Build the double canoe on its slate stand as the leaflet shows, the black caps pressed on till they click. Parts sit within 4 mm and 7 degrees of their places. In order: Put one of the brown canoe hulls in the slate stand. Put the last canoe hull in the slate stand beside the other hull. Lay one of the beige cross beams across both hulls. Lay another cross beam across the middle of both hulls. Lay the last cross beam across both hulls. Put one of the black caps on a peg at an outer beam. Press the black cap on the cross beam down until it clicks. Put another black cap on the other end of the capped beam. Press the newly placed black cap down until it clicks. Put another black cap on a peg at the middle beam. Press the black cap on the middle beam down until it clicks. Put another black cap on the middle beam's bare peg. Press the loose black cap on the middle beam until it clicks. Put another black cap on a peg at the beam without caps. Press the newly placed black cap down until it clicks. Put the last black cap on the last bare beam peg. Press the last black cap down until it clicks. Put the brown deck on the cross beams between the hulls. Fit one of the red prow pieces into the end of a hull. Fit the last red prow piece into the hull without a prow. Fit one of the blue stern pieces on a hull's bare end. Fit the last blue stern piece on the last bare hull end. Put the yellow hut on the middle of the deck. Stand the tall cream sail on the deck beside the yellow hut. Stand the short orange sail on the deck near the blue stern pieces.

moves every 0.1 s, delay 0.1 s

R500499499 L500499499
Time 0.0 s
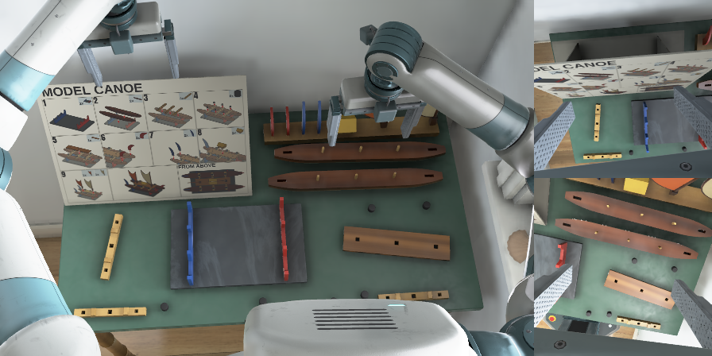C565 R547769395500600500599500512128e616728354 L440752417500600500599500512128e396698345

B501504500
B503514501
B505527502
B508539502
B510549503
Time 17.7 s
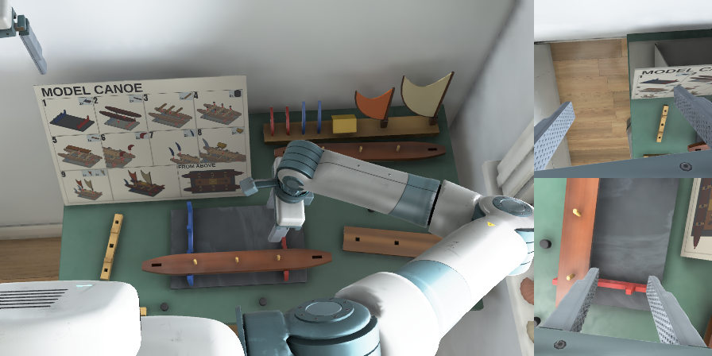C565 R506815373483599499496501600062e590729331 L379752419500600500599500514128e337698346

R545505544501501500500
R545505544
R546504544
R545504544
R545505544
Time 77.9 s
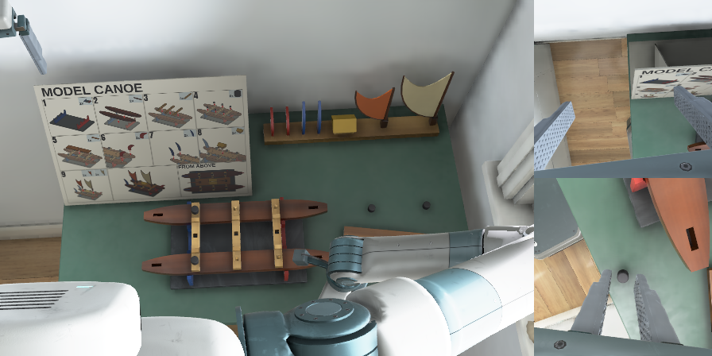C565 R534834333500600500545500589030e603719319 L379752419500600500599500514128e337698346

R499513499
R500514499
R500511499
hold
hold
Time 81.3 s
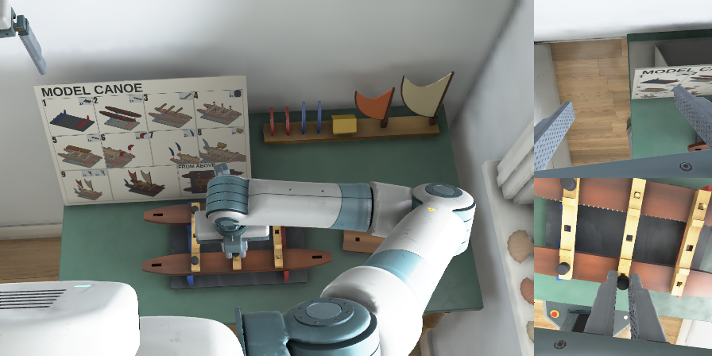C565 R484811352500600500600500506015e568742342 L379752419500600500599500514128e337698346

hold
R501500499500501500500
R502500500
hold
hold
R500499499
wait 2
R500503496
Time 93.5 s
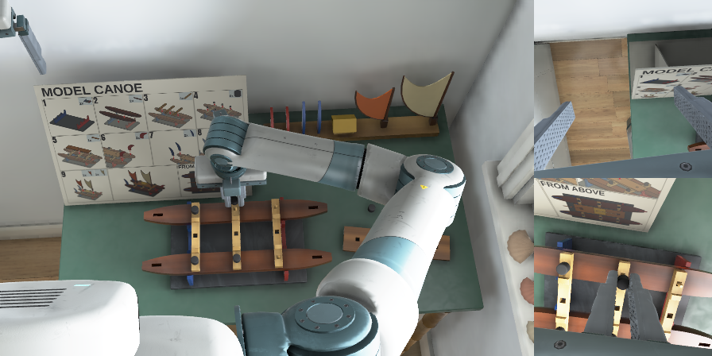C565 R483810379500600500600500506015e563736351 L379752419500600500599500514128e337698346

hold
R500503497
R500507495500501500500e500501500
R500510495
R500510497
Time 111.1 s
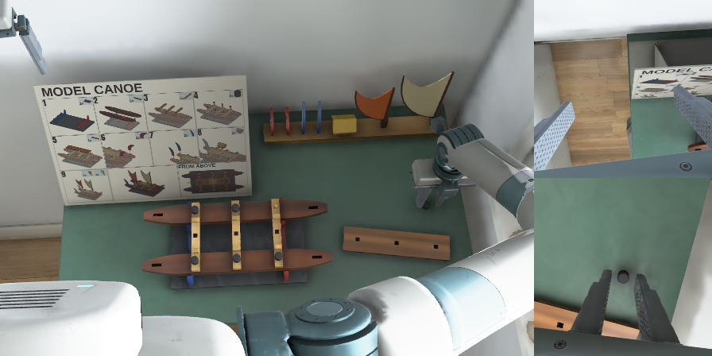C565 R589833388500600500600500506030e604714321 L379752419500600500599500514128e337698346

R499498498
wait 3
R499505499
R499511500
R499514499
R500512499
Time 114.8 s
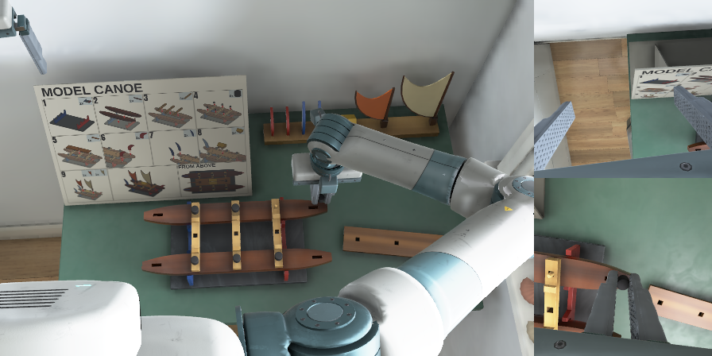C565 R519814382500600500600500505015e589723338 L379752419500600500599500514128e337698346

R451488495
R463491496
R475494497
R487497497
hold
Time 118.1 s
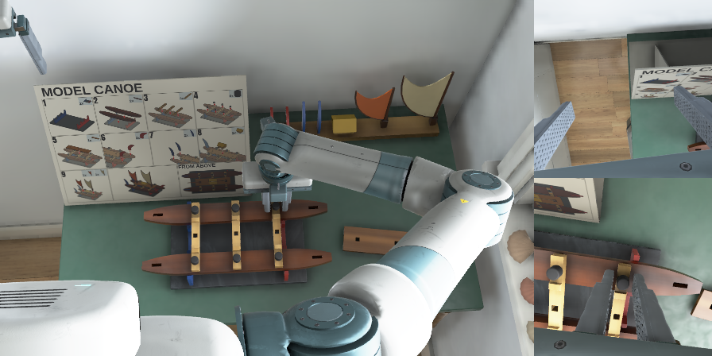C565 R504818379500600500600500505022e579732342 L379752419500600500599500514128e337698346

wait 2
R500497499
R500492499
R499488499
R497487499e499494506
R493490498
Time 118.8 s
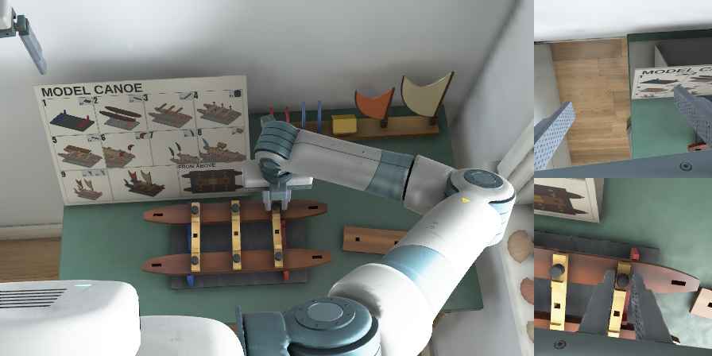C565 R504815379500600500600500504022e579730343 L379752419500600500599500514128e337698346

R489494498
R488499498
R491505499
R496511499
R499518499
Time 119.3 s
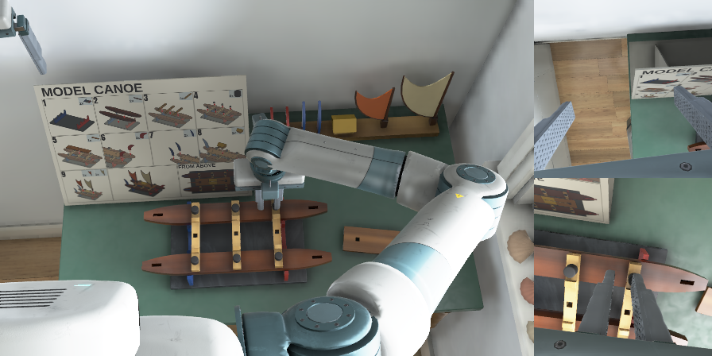C565 R500815379500600500600500504022e576731345 L379752419500600500599500514128e337698346

R500519498
R500519498
R500512498
R500501498
R500496498
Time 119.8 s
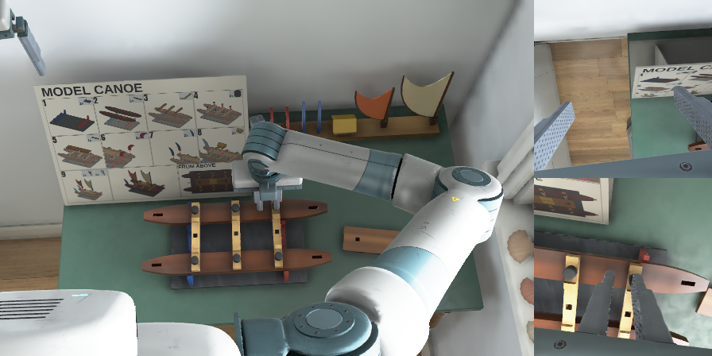C565 R500815379502600500600498504022e575732345 L379753419500600500599500514128e337698346

R500495498
R500495498
hold
hold
hold
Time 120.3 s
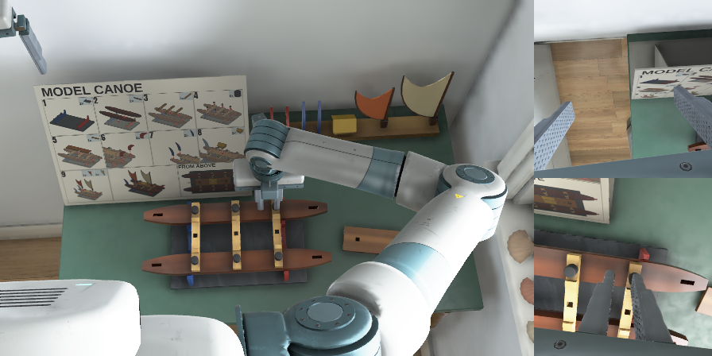C565 R500814379500600500600500505022e576731345 L379752419500600500599500514128e337698346

R508497498500496500540
R518495497500491500540
R532493494500484500540
R543493491501478500518
R551499489500474500500e537472481
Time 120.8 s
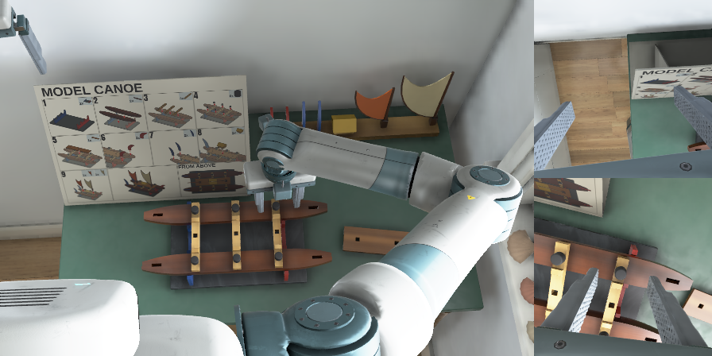C565 R509812377500600500598500521072e584726341 L379752419500600500599500514128e337698346

R555506488500472500500
R558513488500470500500
R561518488500469500500
R563520488500468500500
R563520488500467500500
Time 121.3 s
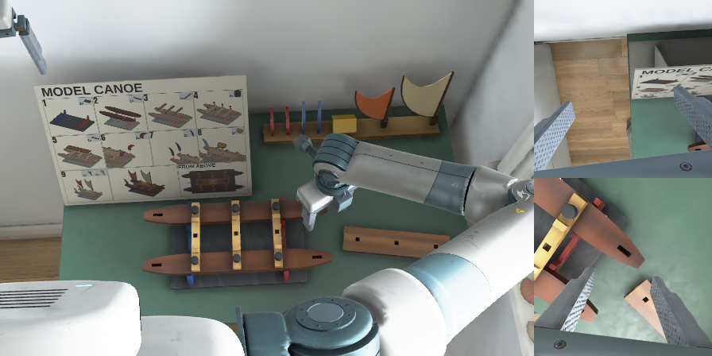C565 R535818372500600500579500562072e600715329 L379752419500600500599500514128e337698346

R563520487500467500500
R563521487500467500500
R563521487501468500500
R563521487501468500500
R559519488501470499500
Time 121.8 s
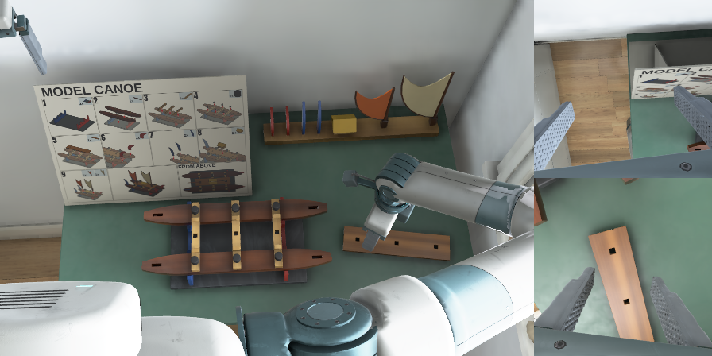C565 R563828367499600500540500592072e609707318 L379752419500600500599500514128e337698346

R552516490501473499500
R539512492500479499500
R527508494500486500500
R514504497500492500500
hold
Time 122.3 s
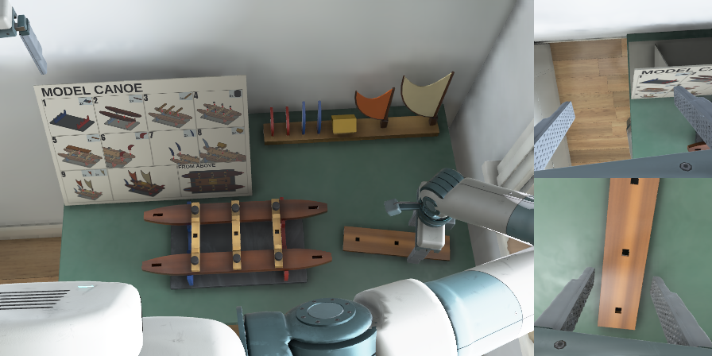C565 R579833364499600500511500599072e611704314 L379752419500600500599500514128e337698346

hold
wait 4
R498498499
hold
hold
hold
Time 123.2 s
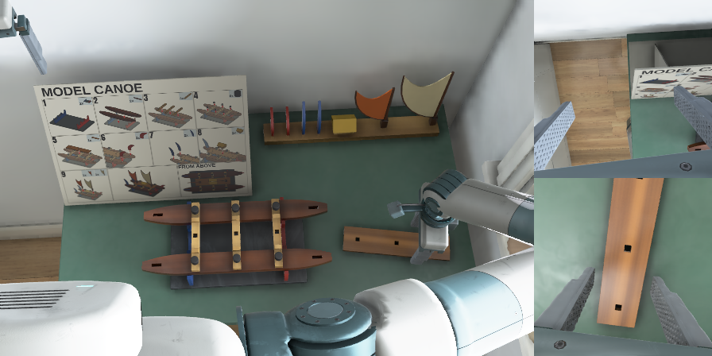C565 R580833364500600500510500599072e611704314 L379752419500600500599500514128e337698346

R499505499
R499511499e495507507
R499515499
R499513499
R499508499
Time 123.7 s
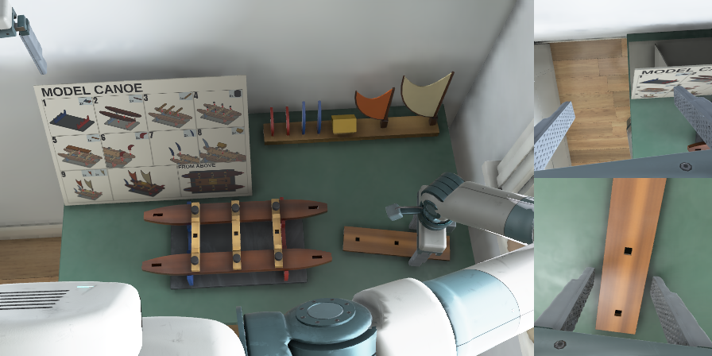C565 R580838364499600500510500599072e610706316 L379752419500600500599500514128e337698346

hold
hold
hold
R500499499501500500460
R500499499500500500460
R500498499500500500460
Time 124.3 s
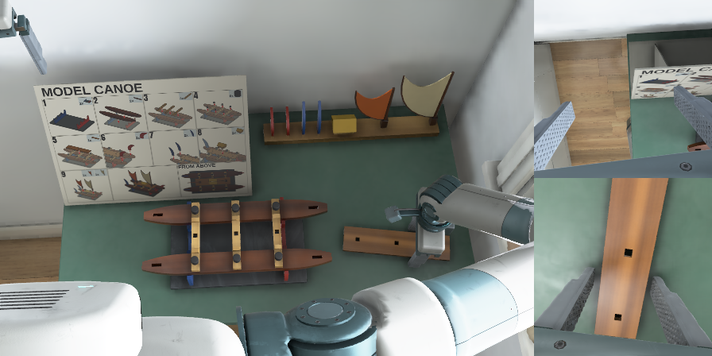C565 R579839364499600500510500599055e610707316 L379752419500600500599500514128e337698346

R499498499500500499490
R499498499500500499490
R499499499500500500490
hold
hold
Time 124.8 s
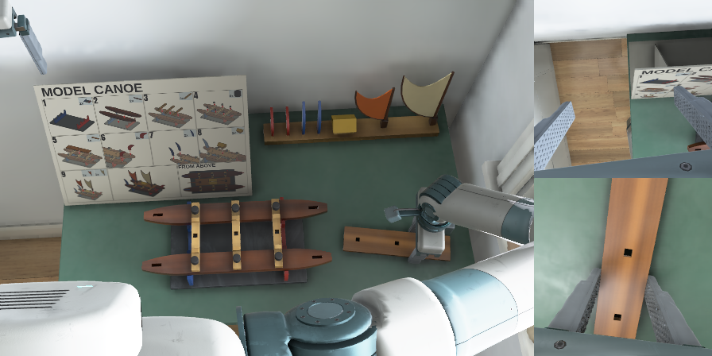C565 R580839364500600500510500599055e610707316 L379752419500600500599500514128e337698346

hold
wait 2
R497491499
R493482499
R482469500501499500500
R471460500500498500500
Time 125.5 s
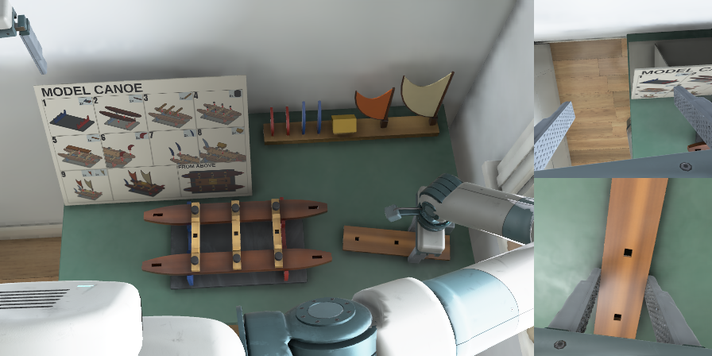C565 R578836364500600500510500599055e611704315 L379752419500600500599500514128e337698346

R459456499500498500500
R451457499500498500500
R445464499500497500500
R440472500500497500500
R437480499499497500500e483516527
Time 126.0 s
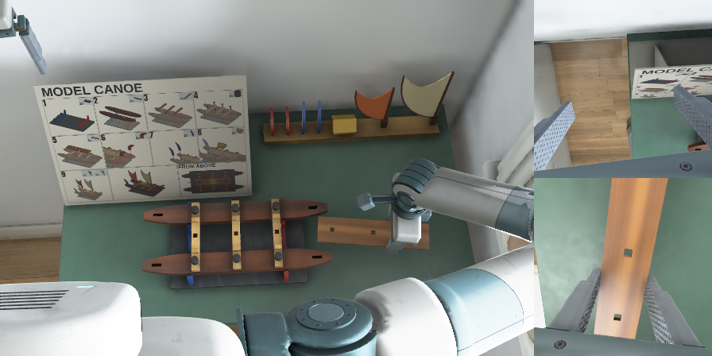C565 R559818364500600501507499600055e610703318 L379752419500600500599500514128e337698346

R435485499500497500500e479519531
R434488499500497500500
R433490499500496501500
R433492499
R433494500500497501500
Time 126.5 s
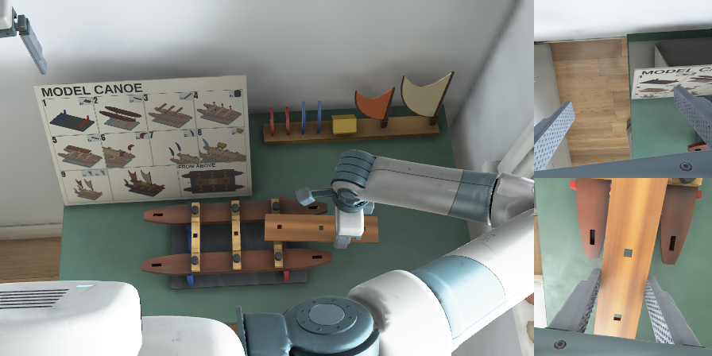C565 R531813364500600500502500600055e599712331 L379752419500600500599500514128e337698346

R433495500500497500500
R434496499500496500500
R439498499
R447500499500497500500
R459501499
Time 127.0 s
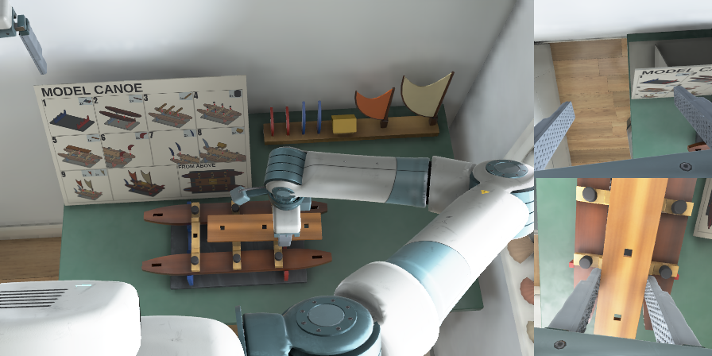C565 R503812365500600500497500600055e581725345 L379752419500600500599500514128e337698346

R472501499
R485500499501499501500
hold
hold
hold
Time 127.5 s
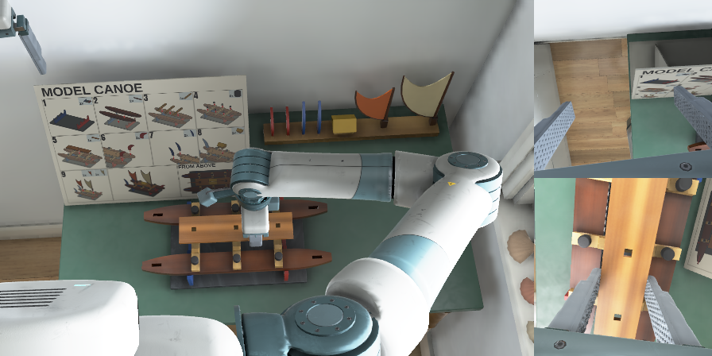C565 R493812365500600501495499600055e575728348 L379752419500600500599500514128e337698346

hold
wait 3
R500500499
hold
hold
R500499499
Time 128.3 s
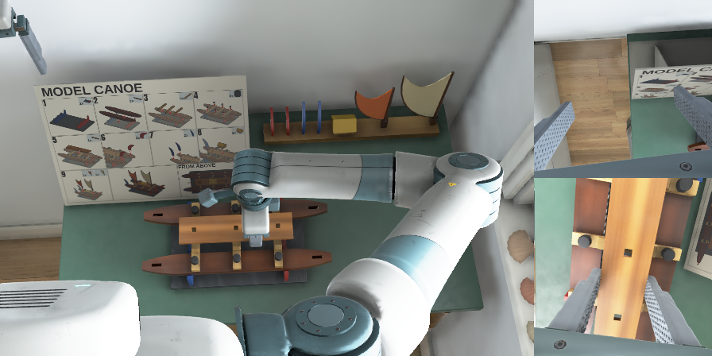C565 R493812365499600501495499600055e575728348 L379752419500600500599500514128e337698346

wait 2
R500507499
R499514499e494504502
R499517499
R500514499500500499500
R500510499
R500506499500500500500
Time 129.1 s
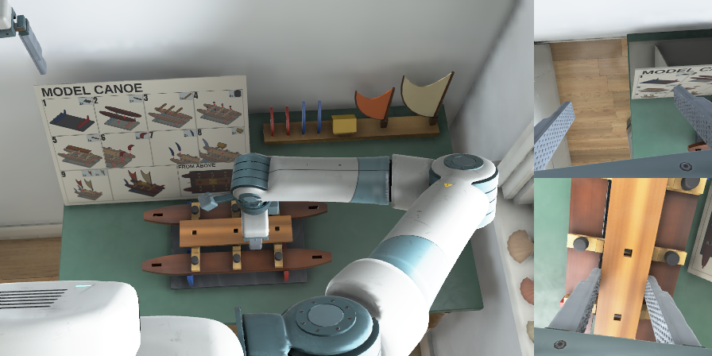C565 R493818365500600500495500600055e574730348 L379752419500600500599500514128e337698346

R500503499
hold
hold
hold
R500499499500500499517
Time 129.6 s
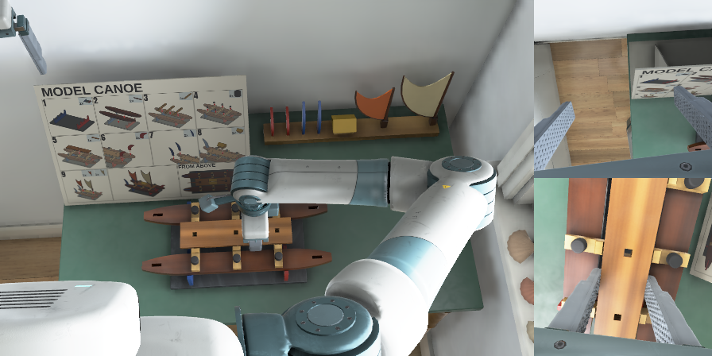C565 R493819365499600500495500600055e574730348 L379752419500600500599500514128e337698346

hold
hold
R500499499500500500500
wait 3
R500493499
R500488499
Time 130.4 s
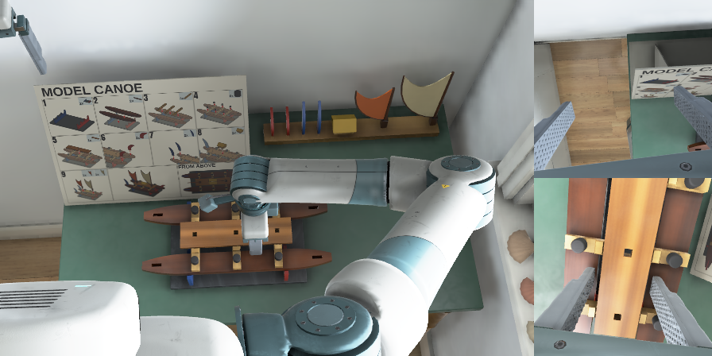C565 R493819365500600500495500600072e573730348 L379752419500600500599500514128e337698346

R500484499
R500485499
R500489499
hold
hold
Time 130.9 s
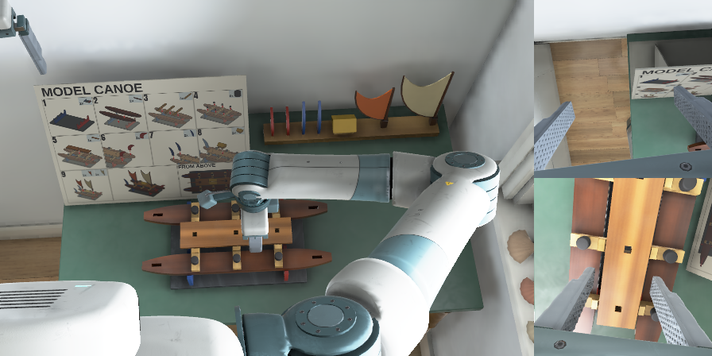C565 R493814365500600500495500600072e574728349 L379752419500600500599500514128e337698346

hold
R502497507500505500460
R505495517500512500460
R509493533500522500460
R512493546500530500485
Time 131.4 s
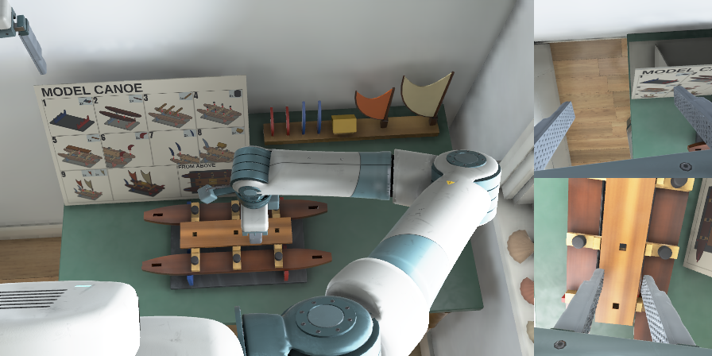C565 R494813369500600500504500600024e575727349 L379752419500600500599500514128e337698346

R515494557500537500500
R516497561501540500500
R517498563501541500500
R517499563501541500500
R517500563501542500500e481499514
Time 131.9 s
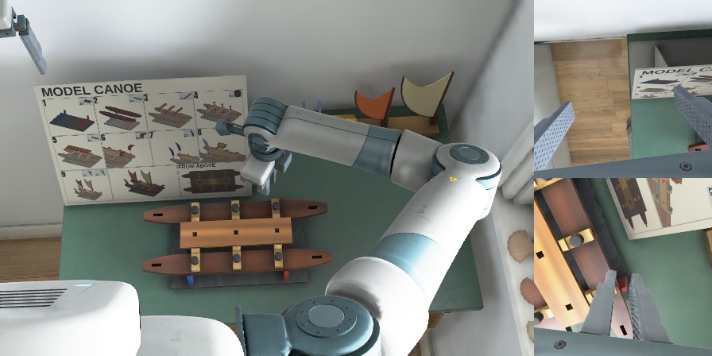C565 R501812394500600500557500582018e572726352 L379752419500600500599500514128e337698346

R517503563501541500500
R517507563501541499500
R516513561501540499500
R514518555501537499500
R512521546501531500500
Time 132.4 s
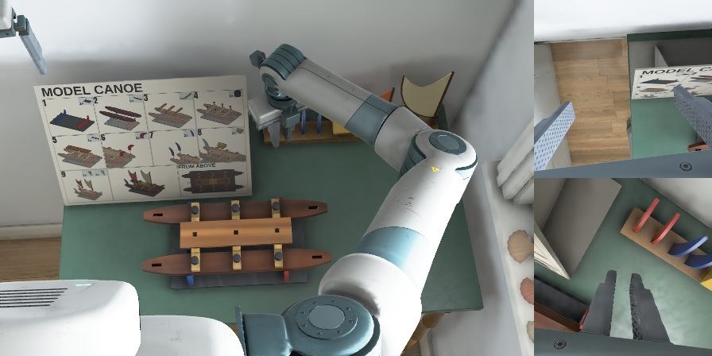C565 R508815422500600499594500533018e560728359 L379752419500600500599500514128e337698346

R509519533501523500500
R506515522501515499500
R503509511
R502503504
hold
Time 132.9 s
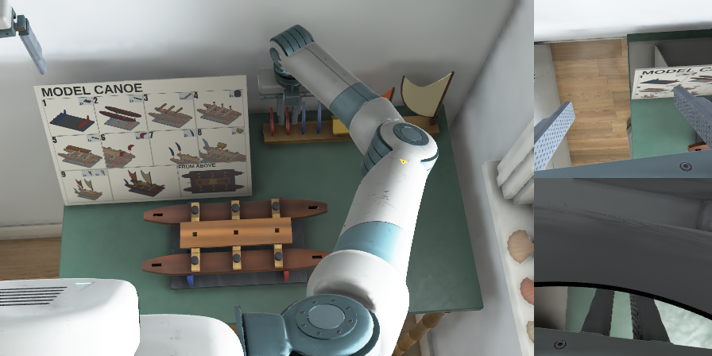C565 R512822434500600499600500506018e550730362 L379752419500600500599500514128e337698346

R500499499501500500500
hold
R500500499
R500505499
R500512499
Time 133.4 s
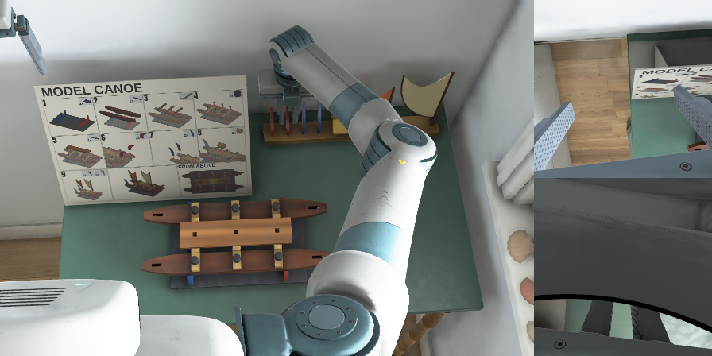C565 R512823434500600500600500506018e550730362 L379752419500600500599500514128e337698346

R500520499
R501524499
R500522499
R500517499
R500509499
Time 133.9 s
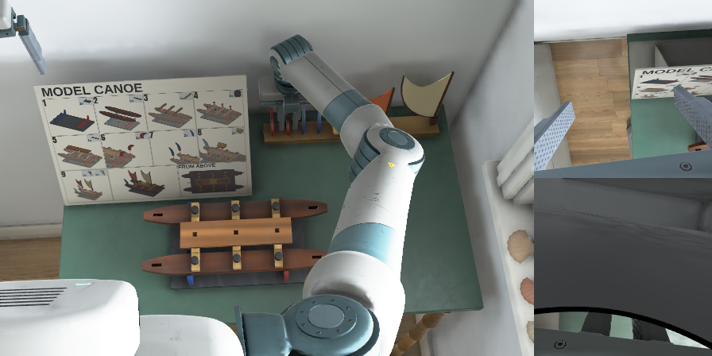C565 R512832434500600499600500506018e545734362 L379752419500600500599500514128e337698346

hold
hold
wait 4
R500498498
hold
hold
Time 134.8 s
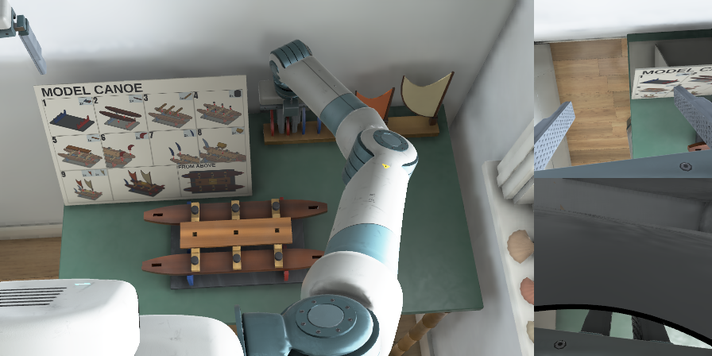C565 R512833434500600500600500506018e544734362 L379752419500600500599500514128e337698346

hold
R500498499500501500482
hold
hold
hold
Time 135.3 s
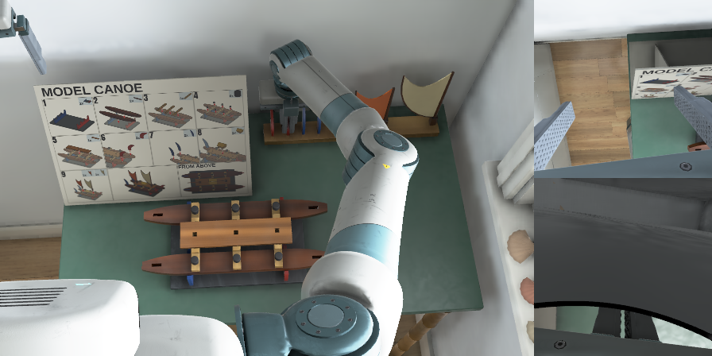C565 R512833434500600499600500505005e544734362 L379752419500600500599500514128e337698346

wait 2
R500494499
R500489499
R501486499
R500485498
R501483494501502500500e512493500
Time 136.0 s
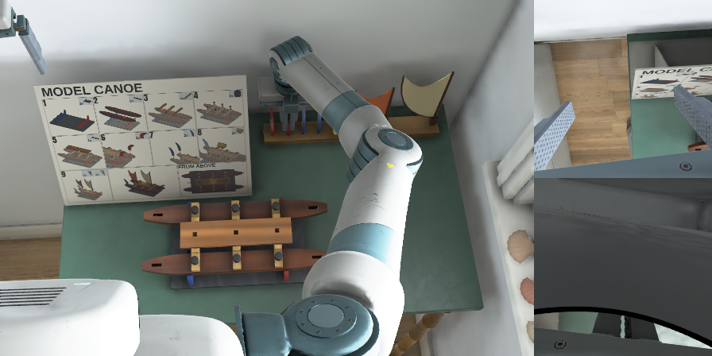C565 R512829434500600500600500505005e547733362 L379752419500600500599500514128e337698346

R502481487500506500500
R505480471500515500500
R508480455500524501500
R510480442501531501500
R511480437501534500500
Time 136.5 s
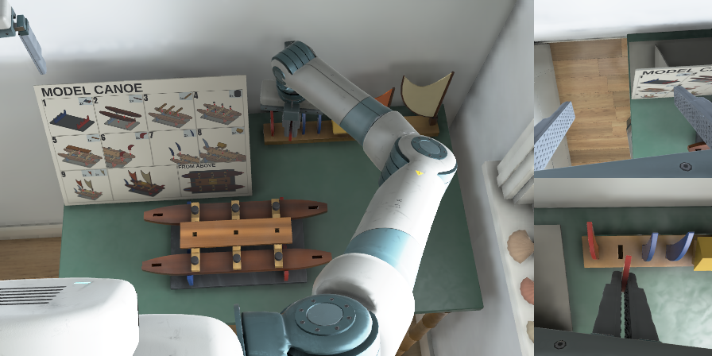C565 R514821421501600502598500480005e564732354 L379753419500600500599500514128e337698346

R511481435500535500500e544501467
R511481435500536500500e540499467
R511483434500536500500e537499467
R511485433500536500500
R512488433499537500500
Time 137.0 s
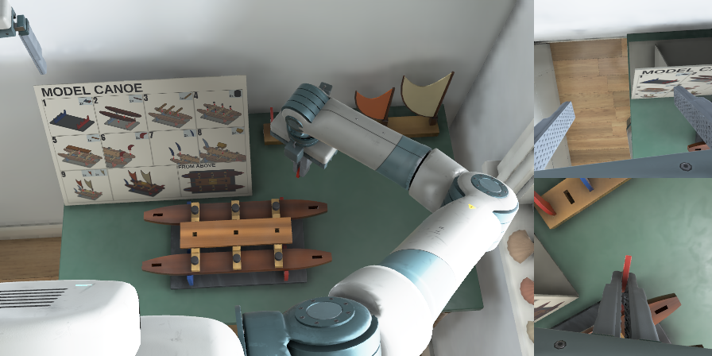C565 R519814393502600503574501433005e583732338 L379753419500600500599500514128e337698346

R512489433499537500500
R512492432500537499500
R511494433500536499500
R510495438500534499500
R509496445499531499500e516498473
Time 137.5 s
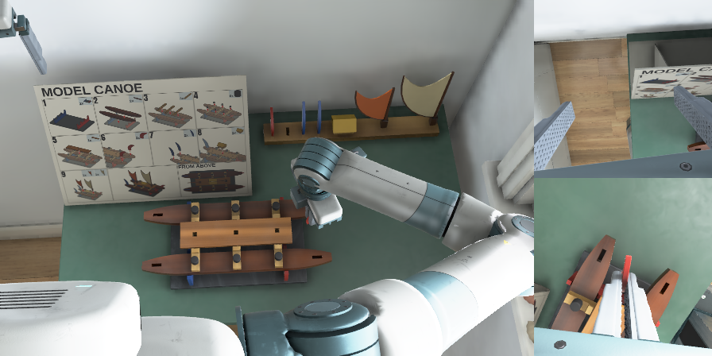C565 R524810364503600502528501404005e594732321 L379752419500600500599500514128e337698346

R507499458499523499500e511498481
R505501471499516499500
R502502484
R500501493500504500500
hold
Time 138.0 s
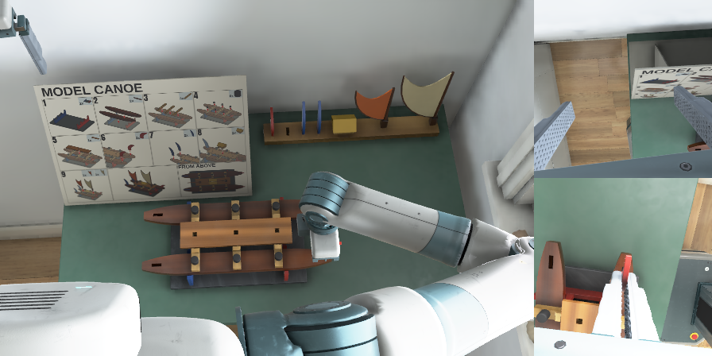C565 R526811353505600500505500400005e598732315 L379752419500600500599500514128e337698346

hold
hold
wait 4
R500508499
R500515499
R500518499
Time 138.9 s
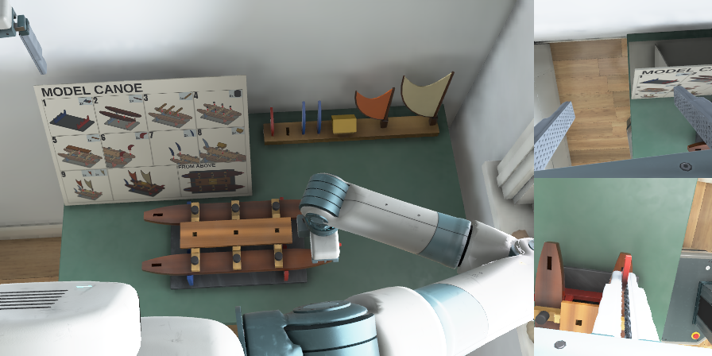C565 R526813352504600500504500400005e597733314 L379752419500600500599500514128e337698346

R500514499
R499508499
hold
hold
R500500499
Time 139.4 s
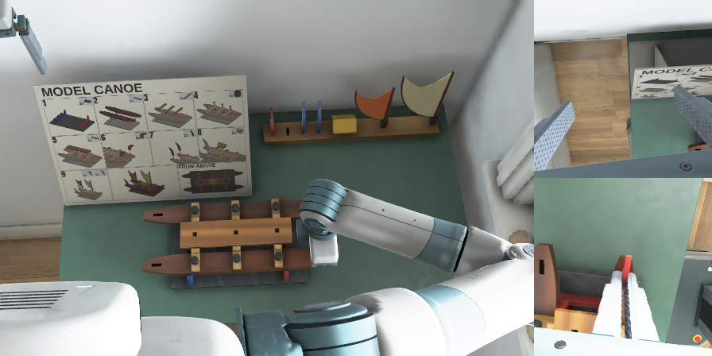C565 R526817353505600500504500400005e597734313 L379752419500600500599500514128e337698346

hold
R500500499
R500503499
R500507499
R499507499
hold
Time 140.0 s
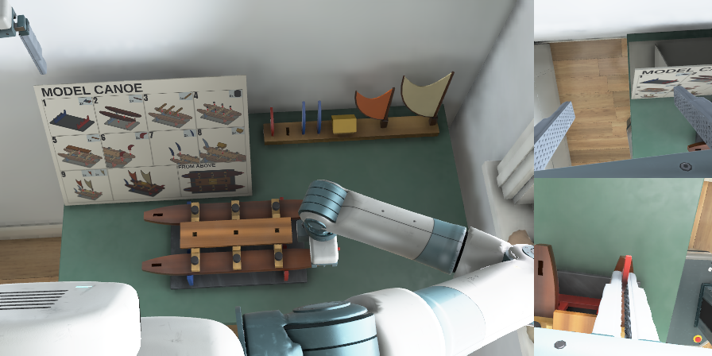C565 R526819353505600500504500400005e596735313 L379752419500600500599500514128e337698346

hold
hold
R500499499500500500513
hold
hold
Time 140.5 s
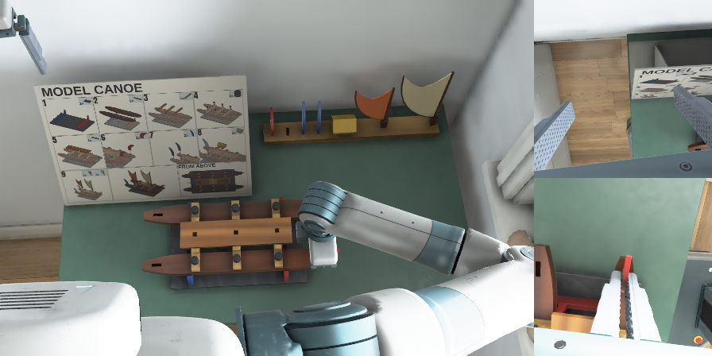C565 R526820352505600500504500400018e596735313 L379752419500600500599500514128e337698346

hold
hold
hold
R499490499
R499480499
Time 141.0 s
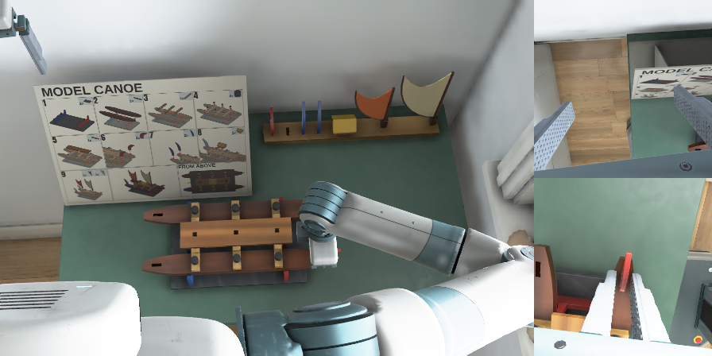C565 R526819352504600500504500400018e596735313 L379752419500600500599500514128e337698346

R499465501500499500500
R498457505500496500500
R495462519501489499500
R491474533502482499500e490494528
R487489549502474499500e481499535
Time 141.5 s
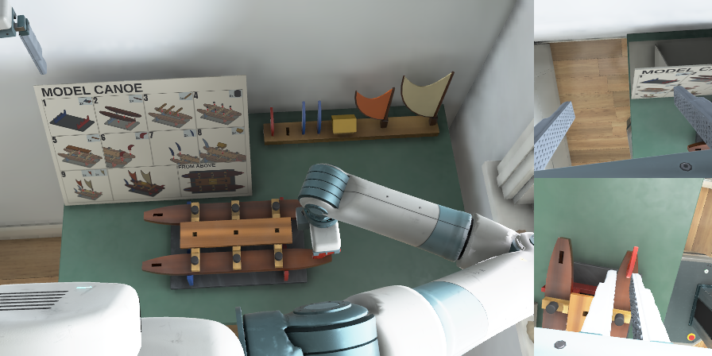C565 R524805358505600502515501401018e597731319 L379752419500600500599500514128e337698346

R484498559502468499500
R483503566503465499500
R482504567504464499500
R482505567504463499500
R482505567504463500500
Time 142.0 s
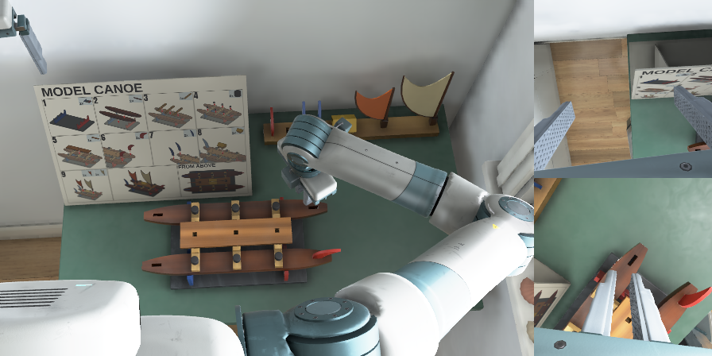C565 R517806386504600508562504421018e586732334 L379752419500600500599500514128e337698346

R481505567504463500500e472495535
R481505567505463501500e471493534
R481505567505463501500
R481506566504463502500
R482508563504465502500
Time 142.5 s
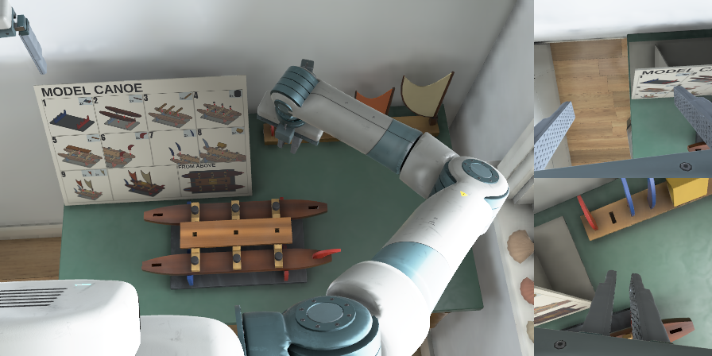C565 R509809416497599513594507467018e573729349 L379752419500600500599500514128e337698346

R483512559504467502500
R486520548503473502500
R489525535503480501500
R493526520502488501500
R497522509502494500500
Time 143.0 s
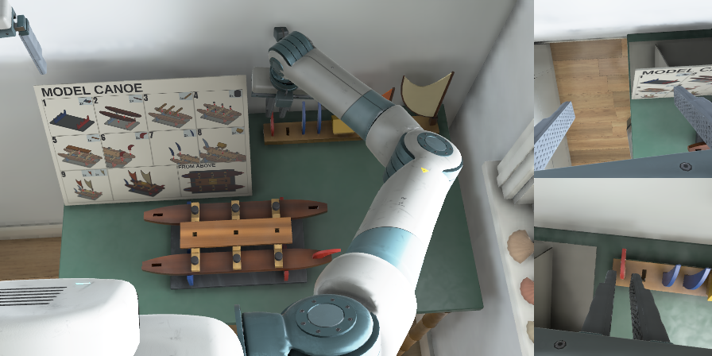C565 R504817436489599513599510504018e558730358 L379753419500600500599500514128e337698346

R499514502
R500507499
hold
hold
R500499499500500500500
